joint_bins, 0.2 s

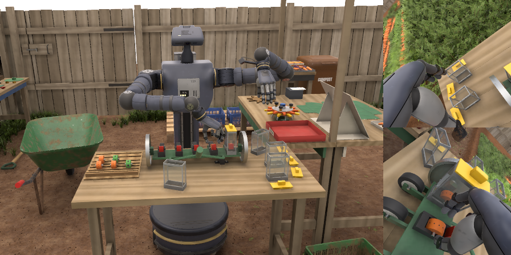R joints 84 20 -89 96 92 -53 -13, 469 85 111, 0 1 -100, 6 100 1, 41, tips 16 18 124, 24 74 125, 7 75 125, -10 42 59, -21 39 53. L joints 109 75 -78 120 84 -87 42, 466 321 314, 0 0 -100, -100 4 0, 96, tips 15 12 123, 21 -106 124, 4 -106 125, -13 -107 122, -28 -104 102. Torso joints 650. Base. Camera 2091 -179 750, -94 9 -33, 10 99 -1

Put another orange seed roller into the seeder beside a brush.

141 130 136 130 141 118 130 115 128 128 128 128 128 128 128 128 128 128 128 129 128 128 129 128 128 128 128 128 128 128 255 128 128 128 128 128 128 128 128 128 128 128 128 128 128 128 128 128 128 128
